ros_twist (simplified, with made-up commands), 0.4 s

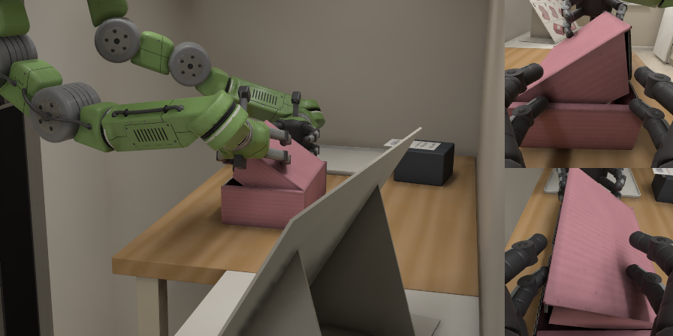R 512 -63 130, 2 91 -41, 100 0 6, 76, tips 18 -47 147, 18 46 146, -18 47 147, -18 -47 147. L 518 121 99, 1 -100 -6, -100 -1 0, 85, tips 18 50 147, 18 -51 147, -18 -50 146, -18 51 146. Base. Camera 867 -1421 464, -25 93 -25, 97 26 0

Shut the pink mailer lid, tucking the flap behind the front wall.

right_twist: {linear: {x: -0.020, y: 0.002, z: -0.022}, angular: {x: 0.00, y: -0.19, z: 0.01}}
right_gripper: {position: 0.077}
right_thumb: {thumb_x: 0.000, thumb_y: 0.000, thumb_z: 0.000}
right_index: {index_x: 0.000, index_y: 0.000, index_z: 0.000}
right_middle: {middle_x: 0.000, middle_y: 0.000, middle_z: 0.000}
right_ring: {ring_x: 0.000, ring_y: 0.000, ring_z: 0.000}
left_twist: {linear: {x: 0.000, y: 0.000, z: 0.000}, angular: {x: 0.00, y: 0.00, z: 0.00}}
left_gripper: {position: 0.085}
left_thumb: {thumb_x: 0.000, thumb_y: 0.000, thumb_z: 0.000}
left_index: {index_x: 0.000, index_y: 0.000, index_z: 0.000}
left_middle: {middle_x: 0.000, middle_y: 0.000, middle_z: 0.000}
left_ring: {ring_x: 0.000, ring_y: 0.000, ring_z: 0.000}
cmd_vel: {linear: {x: 0.000, y: 0.000}, angular: {z: 0.000}}
